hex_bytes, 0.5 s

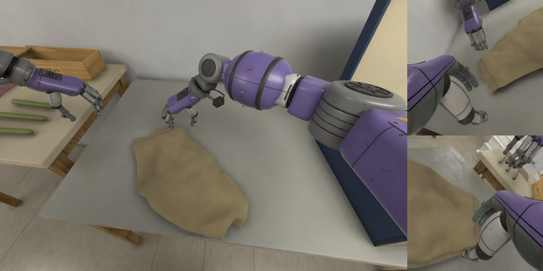R -73 414 399, -1 99 10, -100 0 -10, 54, tips 15 12 124, 21 81 125, 4 82 126, -13 81 122. L -345 334 362, 0 100 0, -90 0 -43, 50, tips 15 -14 124, 21 -79 125, 4 -79 125, -13 -79 122. Base. Head 0 50. Camera 516, 0 77 64, 100 0 0

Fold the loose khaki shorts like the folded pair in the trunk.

8008008008008008007168008008008008008008008008008008008008008008008008008007AB8008008008008008008008008008008008009FE916805800800
